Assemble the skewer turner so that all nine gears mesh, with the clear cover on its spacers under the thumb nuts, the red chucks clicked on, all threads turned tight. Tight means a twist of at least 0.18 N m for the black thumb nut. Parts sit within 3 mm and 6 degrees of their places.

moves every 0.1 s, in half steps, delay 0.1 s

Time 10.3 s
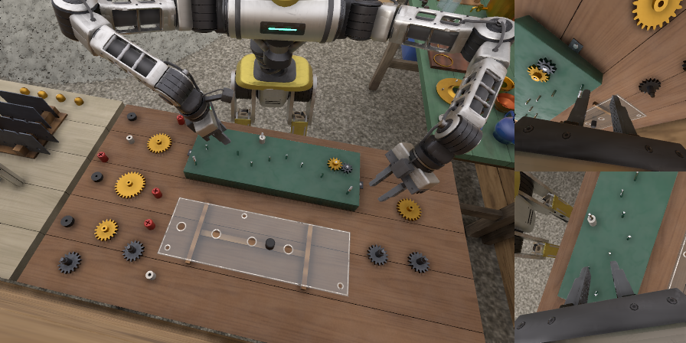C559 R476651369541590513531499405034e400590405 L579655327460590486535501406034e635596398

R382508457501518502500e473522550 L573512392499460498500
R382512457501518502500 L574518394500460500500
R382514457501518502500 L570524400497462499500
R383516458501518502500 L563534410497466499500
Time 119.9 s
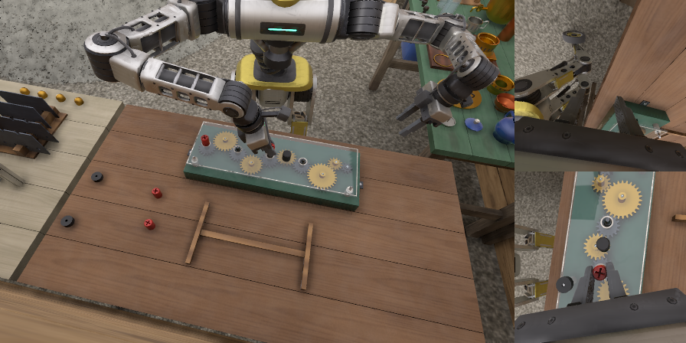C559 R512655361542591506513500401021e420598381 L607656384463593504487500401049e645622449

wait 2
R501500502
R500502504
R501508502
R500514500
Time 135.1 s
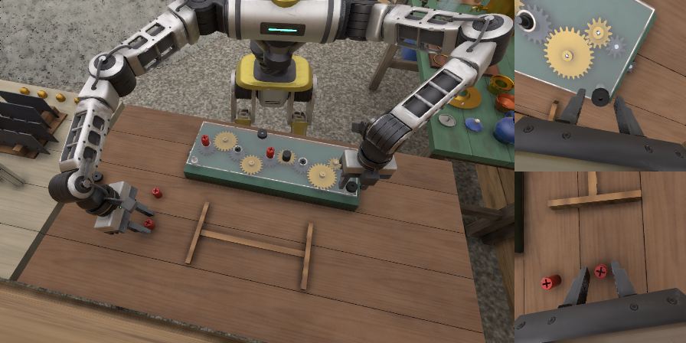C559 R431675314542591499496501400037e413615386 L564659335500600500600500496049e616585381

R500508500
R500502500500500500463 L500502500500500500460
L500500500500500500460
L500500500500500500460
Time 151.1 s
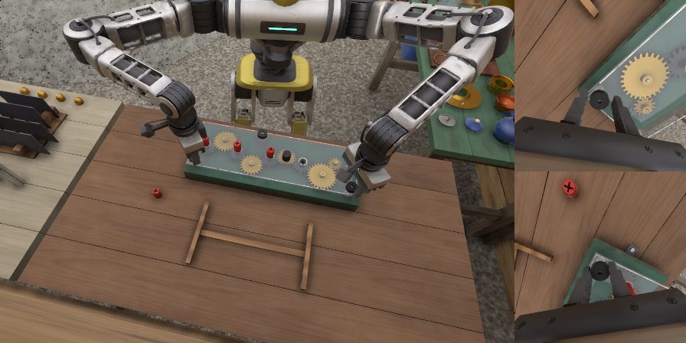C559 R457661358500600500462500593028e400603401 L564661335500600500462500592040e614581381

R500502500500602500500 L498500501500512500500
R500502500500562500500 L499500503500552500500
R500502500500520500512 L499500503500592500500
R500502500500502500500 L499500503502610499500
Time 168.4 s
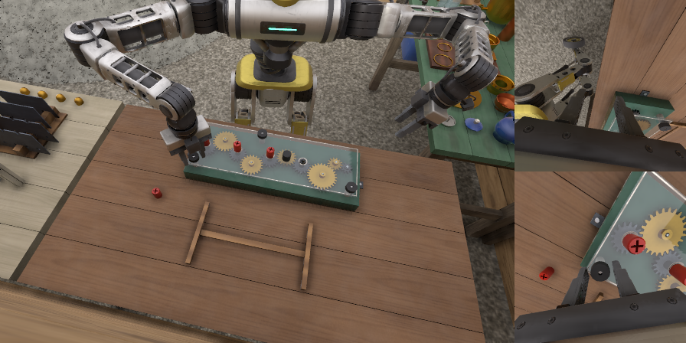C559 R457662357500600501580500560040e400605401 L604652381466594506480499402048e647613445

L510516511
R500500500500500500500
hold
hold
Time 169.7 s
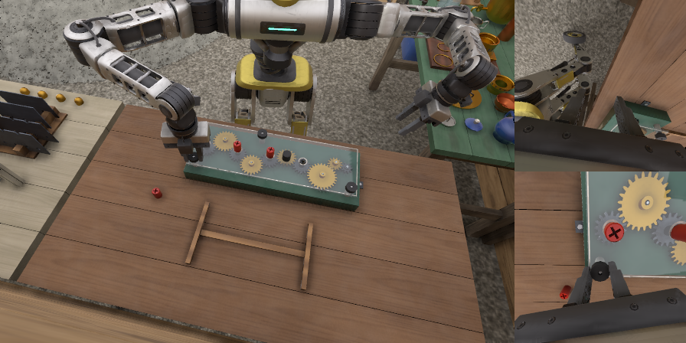C559 R457662357500600500600500494028e400604401 L607656385463593504487500401048e646616451

R500502500500616500500e502496499
R500502500500616500500
R500502500501616502500
R500502500501616502500
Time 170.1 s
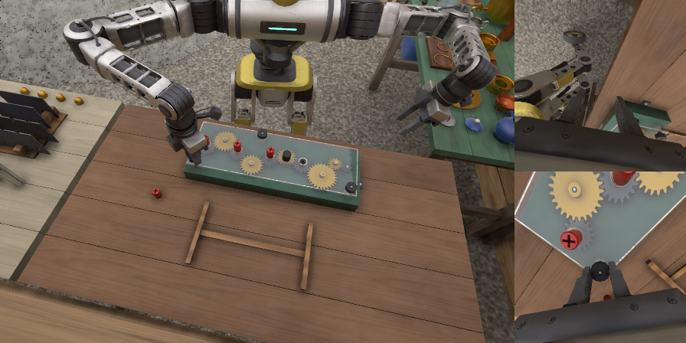C559 R457662357501600500558500418028e400604401 L607656385463593504487500401048e646616451

R500502500500616500500e502496499
R502502499500616500500
R502502499500616500500
R502502499500616500500
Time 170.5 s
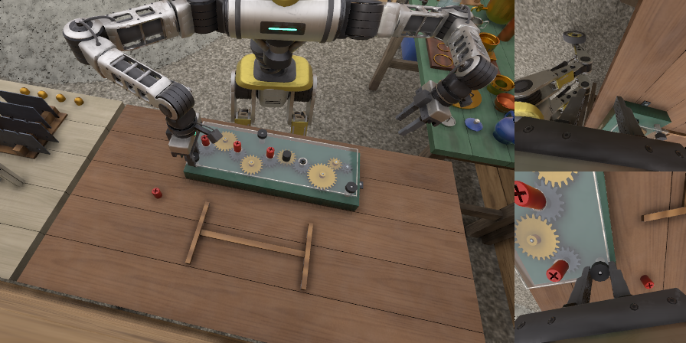C559 R457662358500600500473500404028e400604401 L607656385463593504487500401048e646616451

R502502499500616500500e500496500
R501502497500616500500
R501502497500614500500
R501502497500614500500
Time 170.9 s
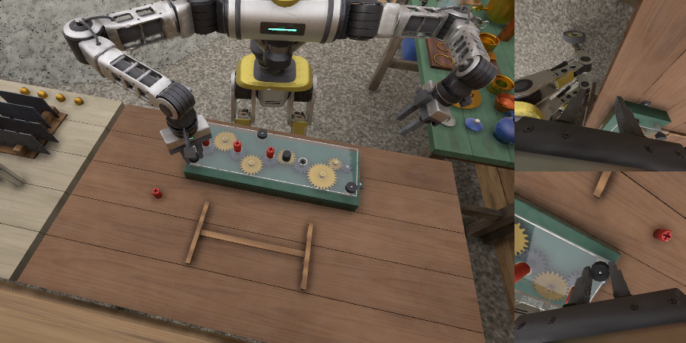C559 R457662358500600500408500460028e400603401 L607656385463593504487500401048e646617451

R499502498500616500500
R499502498500616500500e500494500
R499502498500616500500
R499502498500616500500
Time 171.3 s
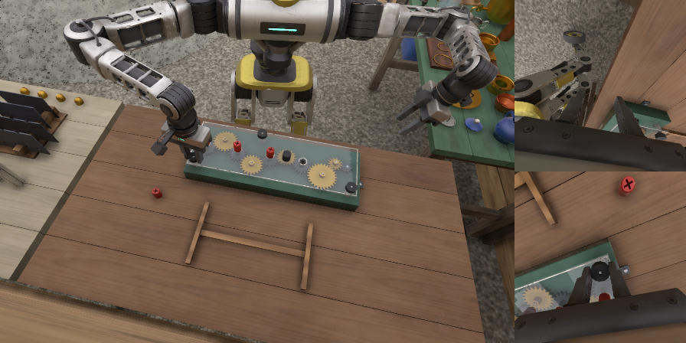C559 R457662358500600500411500545028e400603401 L607656385463593504487500401048e646617451

R499502498500616500500
R499502498500616500500
R499502498500616500500e500494500
R499502498500608500500
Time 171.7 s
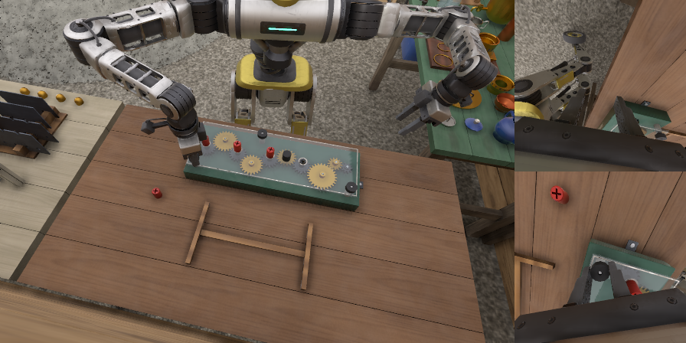C559 R457662358500600500478500598028e400604401 L607656385463593504487500401048e646616451

R499502498500568500500
R500502500500524500512
R500502500500502500500
R500500500500488500500
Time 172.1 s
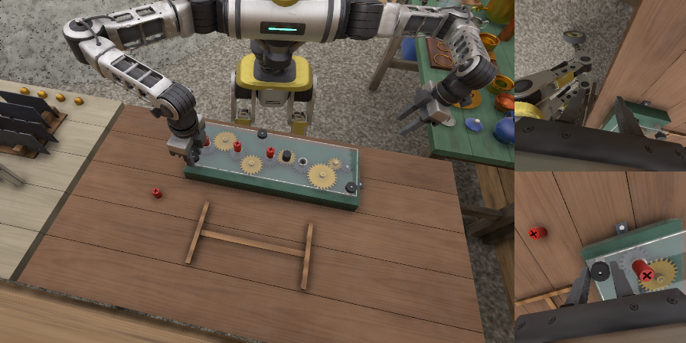C559 R457662357500600500530500595040e400603401 L607656385463593504487500401048e646616451

R500500500500450500500
R500500500502414499500
R500500500500398500500
R500500500500394500500e500496500
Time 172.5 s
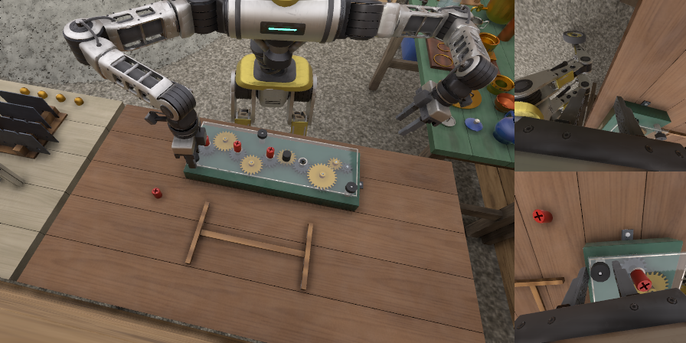C559 R457662357500600501495499600040e400603401 L607656385463593504487500401048e646616451

R498500501500394500500
R500498500500394500500
R500500500500394500500
R500500500500394500500
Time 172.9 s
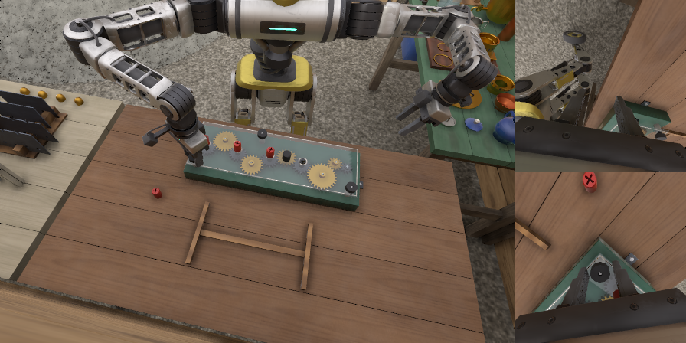C559 R457662358500600500424499565040e400603401 L607656385463593504487500401048e646616451

R500500500500394500500e497494504
R500500500500394500500
R500500500500396500500
R500500500502396499500
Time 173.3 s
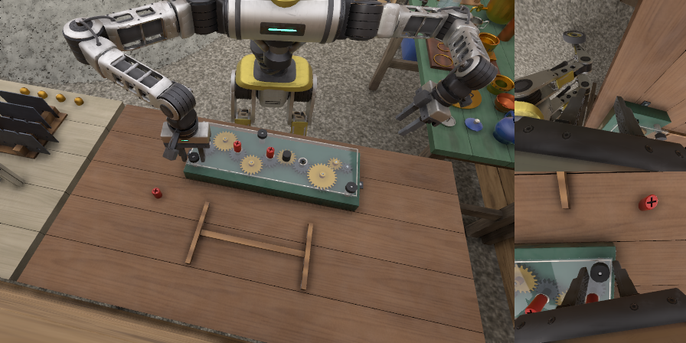C559 R457662357499600500401499490040e400603401 L607656385463593504487500401048e646617451

R499500498502394499500
R500500500499394498500
R500500500499394498500e497496504
R500500500500394500500
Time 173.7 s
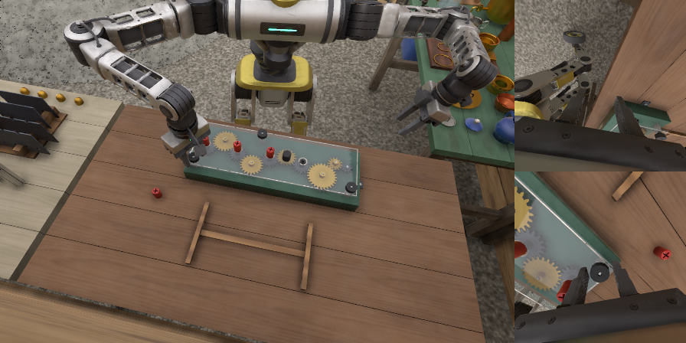C559 R457662357500600500439500421040e400604401 L607656385463593504487500401048e646617451

R499500498500394500500
R500502500500402500500
R500500500500440500500
R500500500500480500460
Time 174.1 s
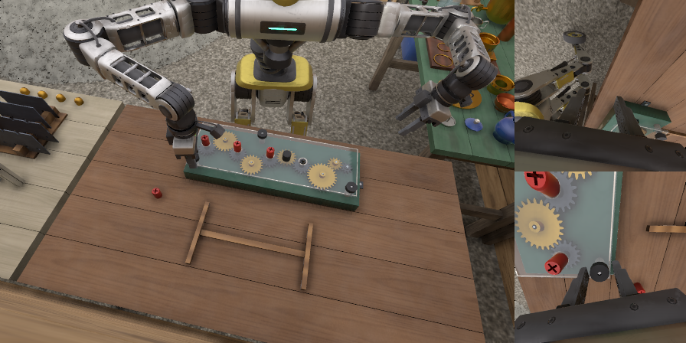C559 R457662357500600500513500401040e400604401 L607656385463593505487500401048e646616451

R500500500500500500500
R499500498500512500500
R499500498500550500500
R499500498500588500500e502494499
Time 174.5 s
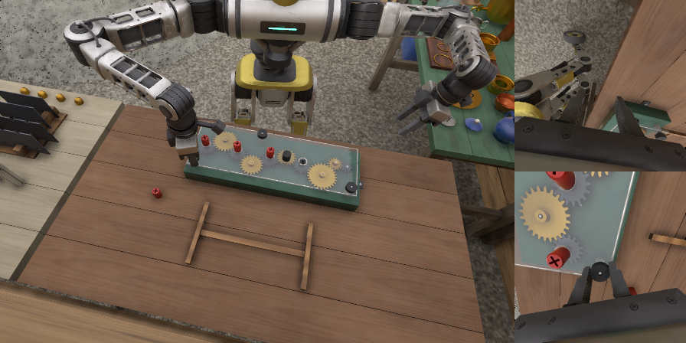C559 R457662357500600500518500402028e400604401 L607656385463593504487500401048e646616451

R499500498500608500500
R499500498500614500500
R499500498500614500500
R499500498501614502500e503496496
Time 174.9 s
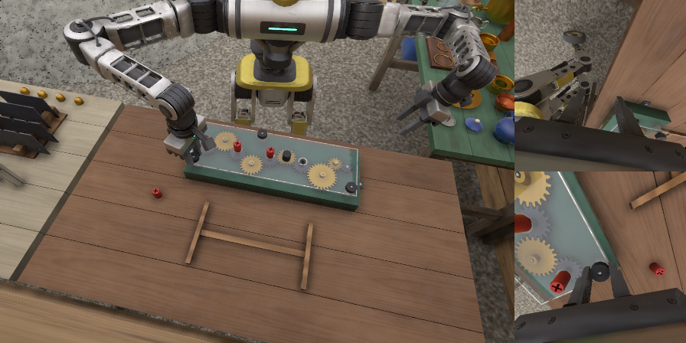C559 R457662358501600500446500416028e400604401 L607656385463593504487500401048e646616451

R499500498501616502500
R499500498500616500500
R499500498498616501500
R499500498501616502500e505492496
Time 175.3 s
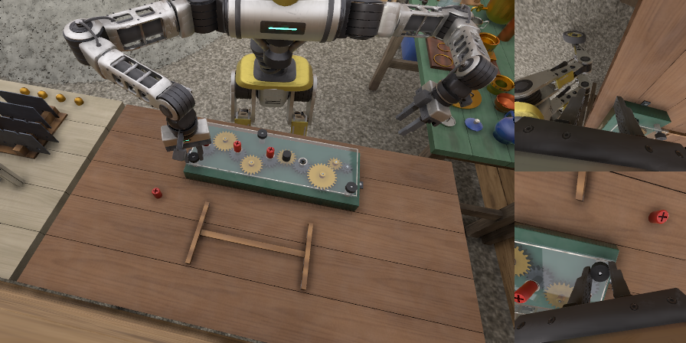C559 R457662358500600500401500486028e400604401 L607656385463593504487500401048e646616451

R499500498501614502500
R499500498499614503500
R499500498501614502500
R499500498501606502500
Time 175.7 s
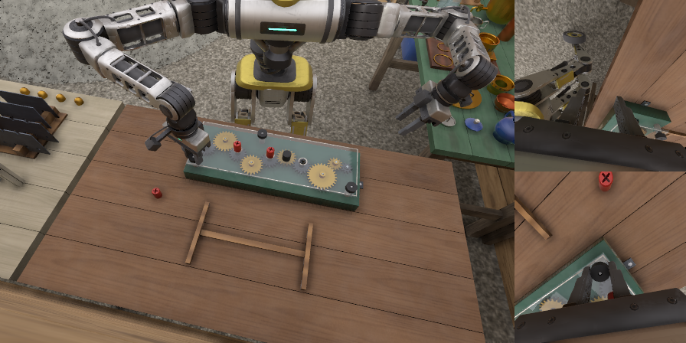C559 R457662358500600500426500567028e400603401 L607656385463593504487500401048e646617451

R499500498501568502500
hold
hold
R499500498500504500500
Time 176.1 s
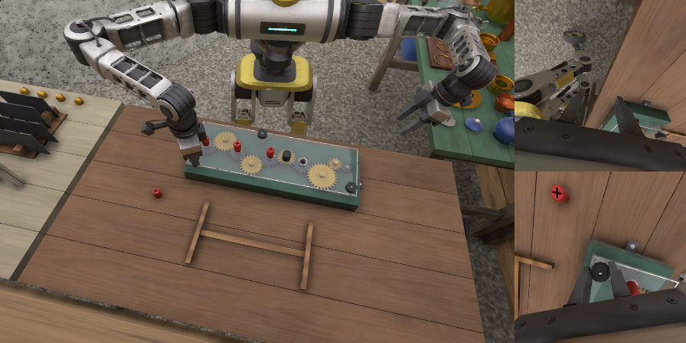C559 R457662358500600501466499594028e400604401 L607656385463593504487500401048e646617451

R499500498500504500512
hold
hold
hold
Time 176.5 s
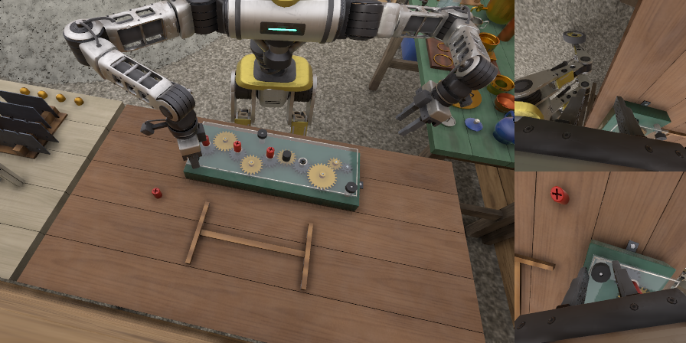C559 R457662357500600501468499595040e400604401 L607656385463593505487500401048e646617451

R501496502
R500482500
R497468499498492501500
R487466491498464505500e499480503
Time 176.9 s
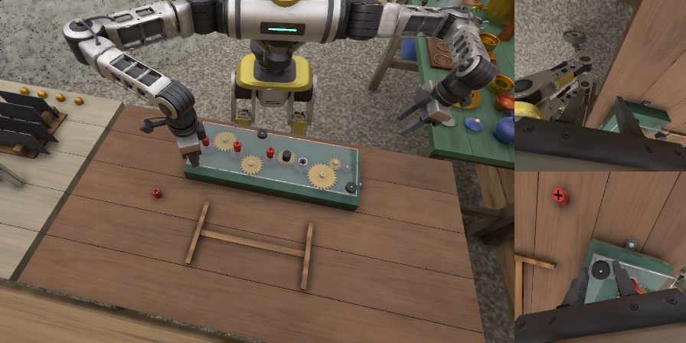C559 R457660357500600500467500594040e400603401 L607656385463593505487500401048e646617451

R474474482495434509497
R468488475492416511500
R467498473489412510500
R467504473488410508500
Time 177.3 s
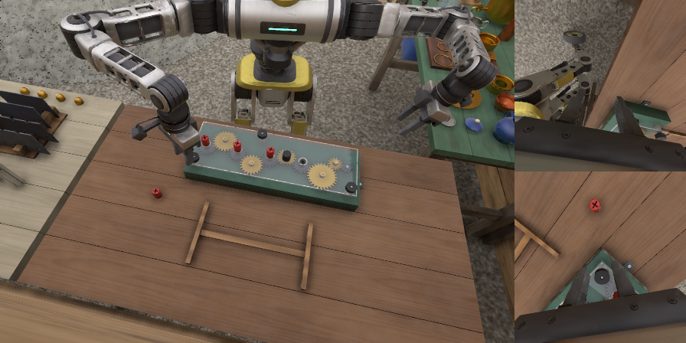C559 R452655353495600494425500566037e399601402 L607656385463593504487500401048e646617451

R470506474487410506500
R470508474487410504500e480504536
R472510474486410502500
R473510475486410498500
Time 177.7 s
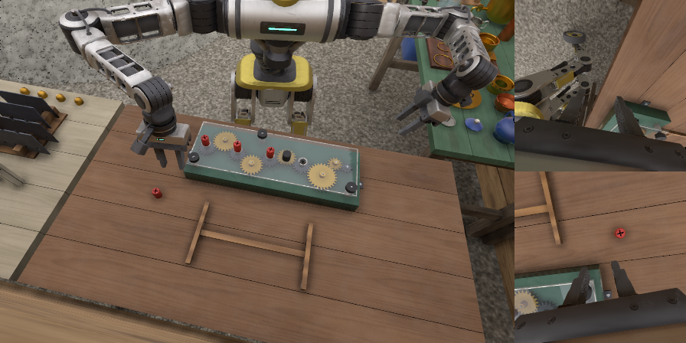C559 R445656347500598481400500503037e396602408 L607656385463593504487500401048e646616451

R474512477487410495500
R474514477486410493500
R476516478488410493500
R478518482489410492500
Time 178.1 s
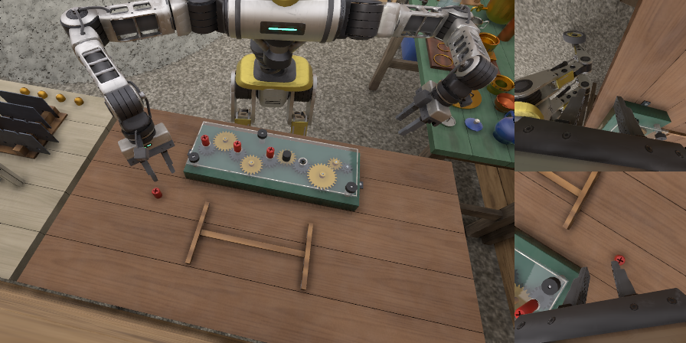C559 R439659342518596477421501439037e392605416 L607656385463593504487500401048e646616451

R476518483490412489500
R477520484494418487500e509506476
R479522488495424489500
R485520492497442493500
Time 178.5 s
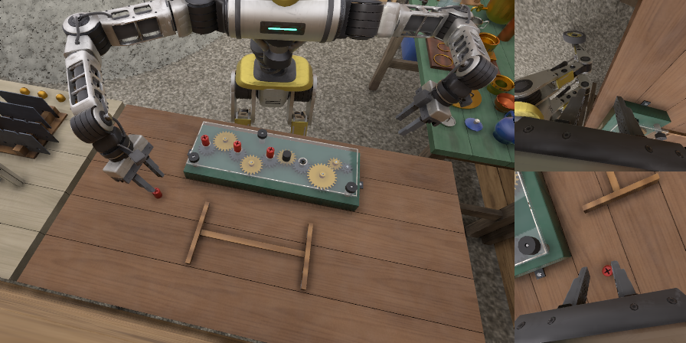C559 R434664338538592490473501404037e393608414 L607656385463593504487500401048e646616451

R491518495497464495500
R496510497499482498500
R498504501
hold
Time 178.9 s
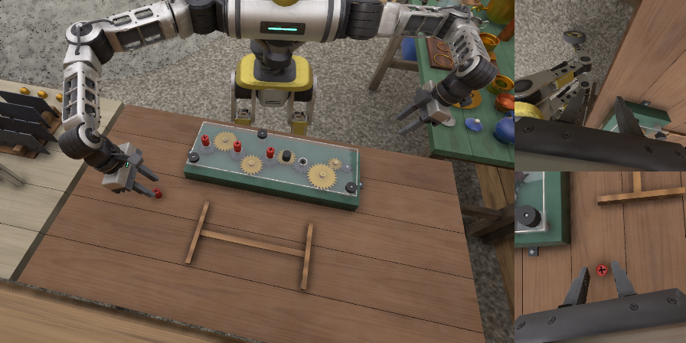C559 R432667337542591499497501400037e396610409 L607656385463593504487500401048e646616451

hold
R500516500500502500500
R498532501
R499540503
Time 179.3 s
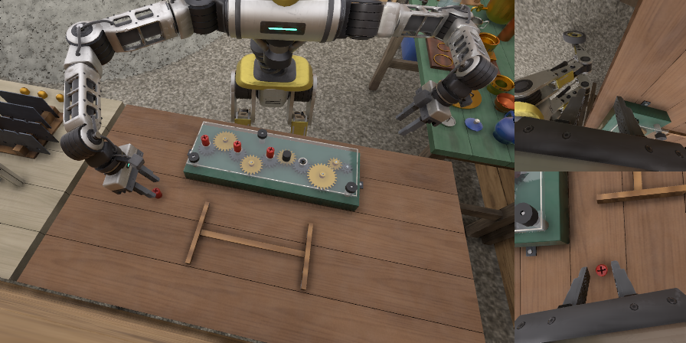C559 R432669337542591499496500400037e396610409 L607656385463593504487500401048e646616451

R500538500
R500528500
R500516500
R500508500
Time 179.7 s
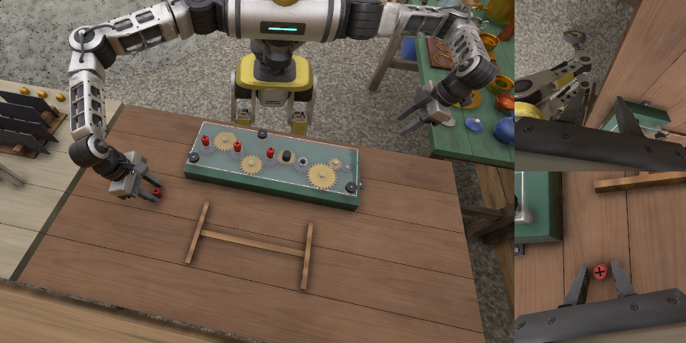C559 R432676338542591499496501400037e396612408 L607656385463593505487500401048e646616451

R500502500498500501463
hold
hold
hold
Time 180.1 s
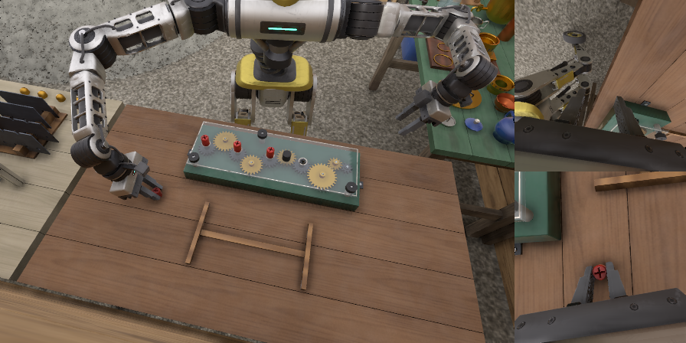C559 R432677338542591498496500400021e396613408 L607656385463593504487500401048e646616451

R500498500
R500482500
R507464501
R539446508
R573434514502496499500
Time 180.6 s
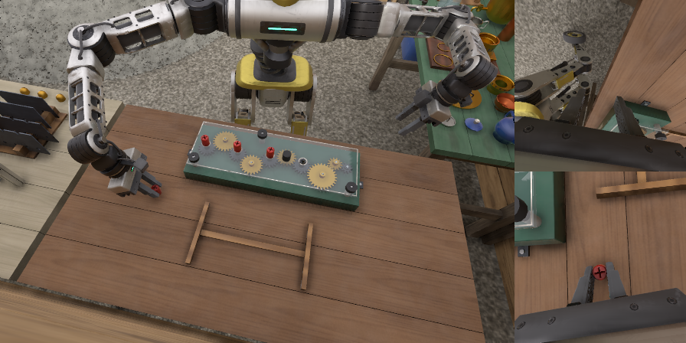C559 R433671338542591498496500400021e396612409 L607656385463593505487500401048e646616451

R596440516502494499500e506476484
R611452518500494500500
R614460521500494500500
R617464522499494498500
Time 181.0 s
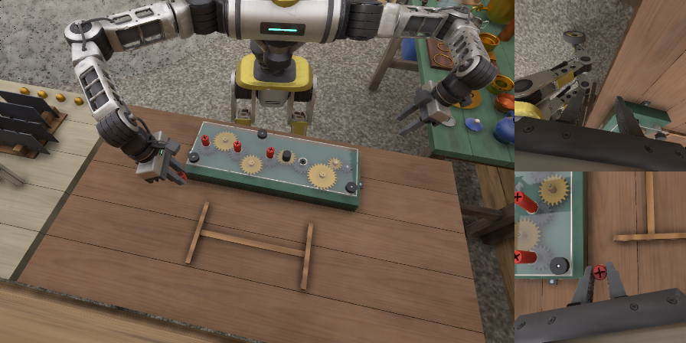C559 R456659342541591500500500400021e397607406 L607656385463593504487500401048e646617451

R619470521499494498500
R621476522502494499500
R621478522502494499500e549482441
R619480521499496498500e553480444
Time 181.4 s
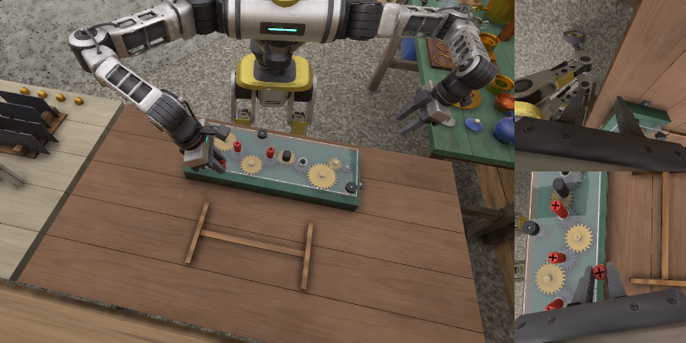C559 R482653347542591502504500400021e404605395 L607656385463593504487500401048e646617451

R619486521499496498500e565486440
R621490522500494500500e572486441
R621494522500494500500
R619500523499494498500
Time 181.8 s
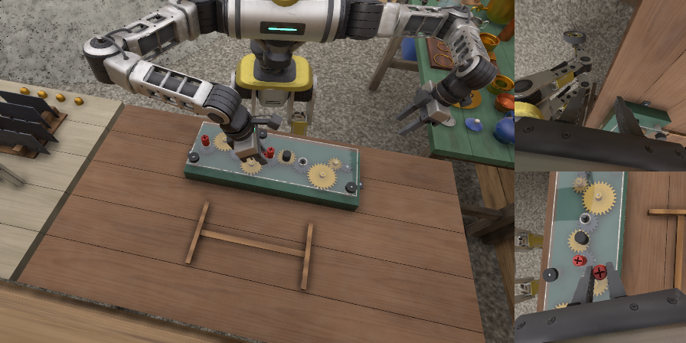C559 R509650352542591504508500400021e419601382 L607656385463593505487500401048e646616451

R611508520499494498500
R597518518
R565524511500498500500
R531524505
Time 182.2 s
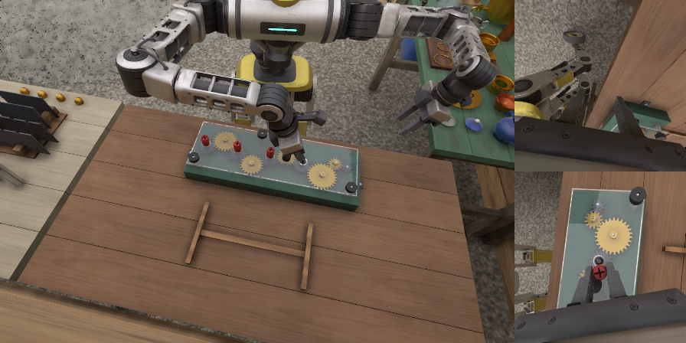C559 R532653356541591505512500401021e438600372 L607656385463593504487500401048e646617451

R510514502499498498500
R502504499
hold
hold
hold
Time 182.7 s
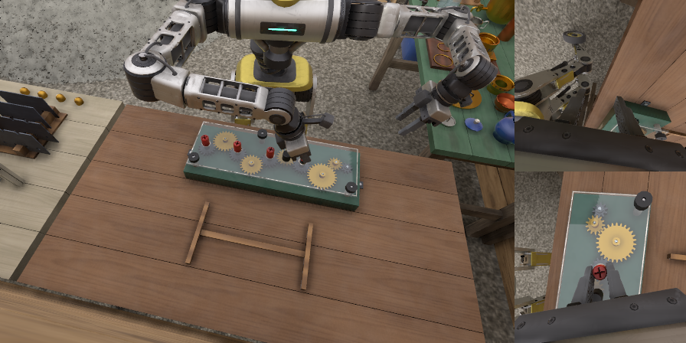C559 R535655356542591505513500401021e442602371 L607656385463593504487500401048e646617451

R499500503
R499502503
R499508503
R500514500
R500520500
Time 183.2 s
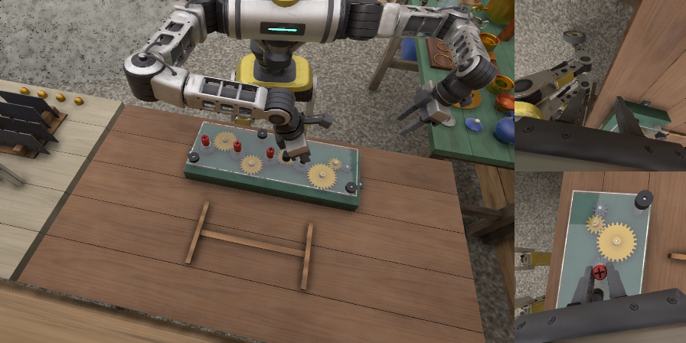C559 R535656357542591505513500401021e441603371 L607656385463593504487500401048e646617451

R500524500
R501522502
R503518501
R503522501
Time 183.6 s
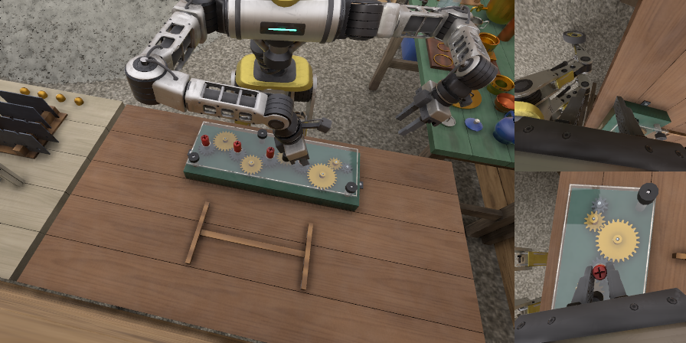C559 R535659357542590505513499401021e441605371 L607656385463593504487500401048e646617451

R504528500
hold
R504524500
R503516501
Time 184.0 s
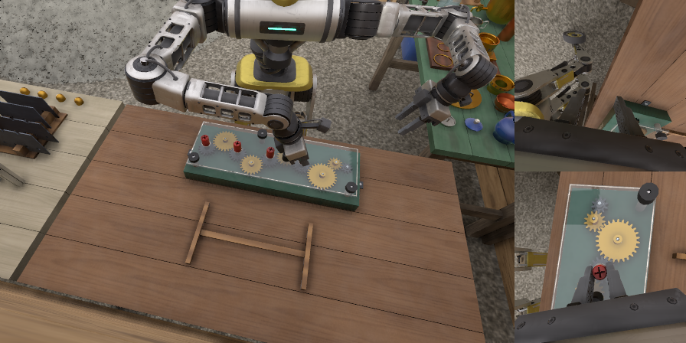C559 R535660357543590505513499401021e442605371 L607655385463593504487500401048e646617451

R500506500
R500500500
R500494500501500502500
hold
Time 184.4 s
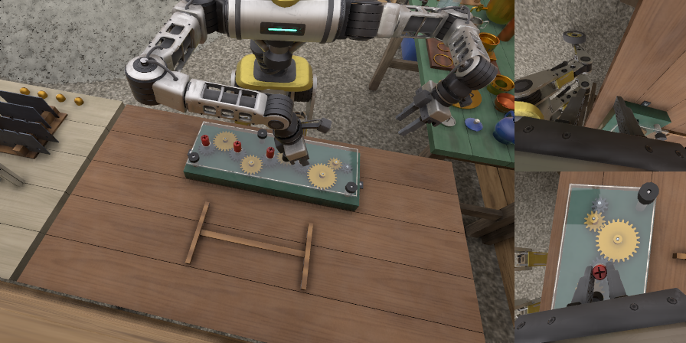C559 R535660357542590505513500401021e441605371 L607656385463593504487500401048e646617451

hold
hold
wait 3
R498502501500500500511
hold
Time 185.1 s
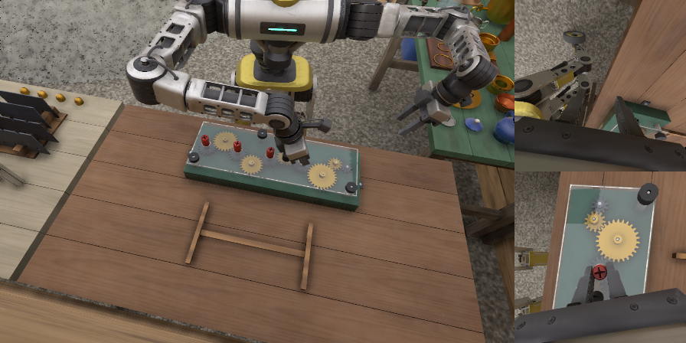C559 R535659357542591506513500401021e442604371 L607656385463593504487500401048e646617451

R500502500
hold
R500498500
R500484500
R494464501e493474503
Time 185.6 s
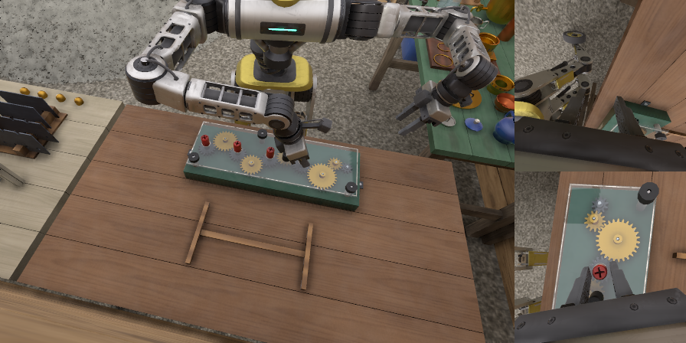C559 R535659357542591506513500401032e442604371 L607656385463593505487500401048e646617451

R467448509
R437442521501502502516
R410452530
R392470534501502502500
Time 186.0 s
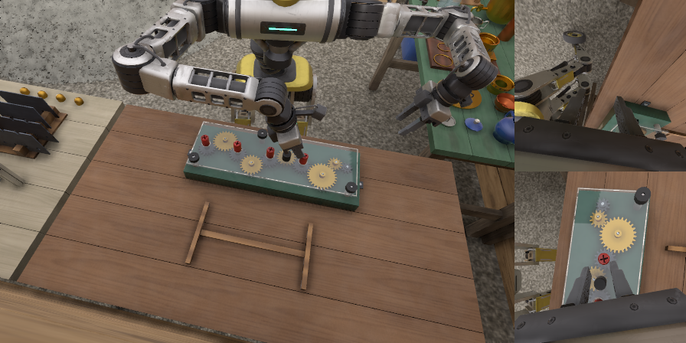C559 R527649359541591505512500401034e434598374 L607656385463593505487500401048e646616451

R384482535501502502500
R383488538501502502500
R383494538501502502500e403502590
R383496538501502502500
